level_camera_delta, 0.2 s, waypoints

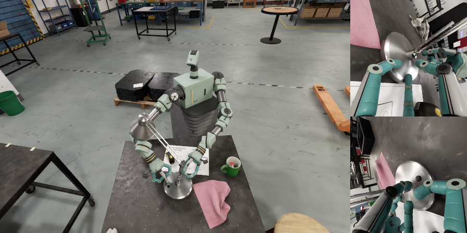R -99 905 477, 53 70 -49, -28 68 67, 10, tips 0 1 146, 17 9 109, -17 10 109. L -1 927 537, -63 30 -72, -20 -95 -23, 35, tips 0 26 147, 22 -13 147, -22 -13 147. Camera 1819, -4 66 75, 100 6 0

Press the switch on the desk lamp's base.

R500505498500500500501t500500500i500500499m500500500 L502504499500500500499t500499500i500500500m500500500
